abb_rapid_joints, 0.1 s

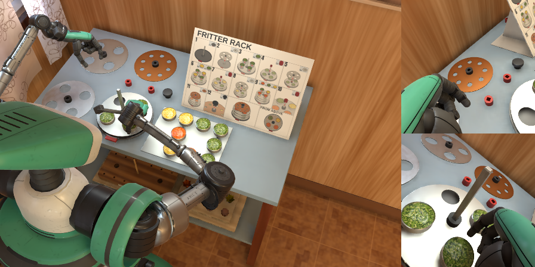R joints 69 22 -76 108 37 -73 64, 463 93 53, -5 16 -99, 93 36 1, 42, tips 15 8 124, 15 86 126, 6 43 73, -10 40 63, -21 39 57. L joints 59 50 -26 74 87 -81 -10, 590 316 150, -17 -35 -92, -91 42 0, 30, tips 15 -16 124, 15 -78 126, 6 -44 75, -10 -40 67, -21 -39 60. Torso joints 232. Base. Camera -187 -507 1213, 51 25 -83, 43 -90 -1
T_ROB_R: MoveAbsJ [68.7,22.4,-76.0,108.1,36.5,-73.2,64.2], vmax, fine, tool0;
T_ROB_R: g_MoveTo 41.8;
T_ROB_R: Set_thumb [15.2,7.7,124.4];
T_ROB_R: Set_index [15.3,85.7,125.7];
T_ROB_R: Set_middle [6.4,43.2,72.6];
T_ROB_R: Set_ring [-9.8,39.9,62.6];
T_ROB_R: Set_little [-21.3,38.9,57.1];
T_ROB_L: MoveAbsJ [58.6,49.9,-26.0,74.2,86.7,-80.8,-10.2], vmax, fine, tool0;
T_ROB_L: g_MoveTo 29.8;
T_ROB_L: Set_thumb [14.8,-16.1,124.4];
T_ROB_L: Set_index [15.2,-78.3,125.8];
T_ROB_L: Set_middle [6.3,-43.5,74.6];
T_ROB_L: Set_ring [-9.9,-40.0,66.6];
T_ROB_L: Set_little [-21.3,-38.9,59.8];
Set_torso [232.2];
Set_base [0.0,0.0,0.0];

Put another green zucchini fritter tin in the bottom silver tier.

T_ROB_R: MoveAbsJ [68.6,30.8,-73.3,111.6,43.3,-69.1,56.7], vmax, fine, tool0;
T_ROB_R: g_MoveTo 41.7;
T_ROB_R: Set_thumb [15.2,7.8,124.4];
T_ROB_R: Set_index [15.4,85.5,125.7];
T_ROB_R: Set_middle [6.4,43.1,74.0];
T_ROB_R: Set_ring [-9.9,40.1,64.0];
T_ROB_R: Set_little [-20.9,39.0,58.6];
T_ROB_L: MoveAbsJ [56.5,48.3,-28.5,83.2,81.5,-77.1,-2.3], vmax, fine, tool0;
T_ROB_L: g_MoveTo 41.8;
T_ROB_L: Set_thumb [14.9,-7.5,124.3];
T_ROB_L: Set_index [15.2,-86.2,125.7];
T_ROB_L: Set_middle [6.2,-43.5,74.9];
T_ROB_L: Set_ring [-10.7,-40.0,66.0];
T_ROB_L: Set_little [-21.0,-38.9,59.9];
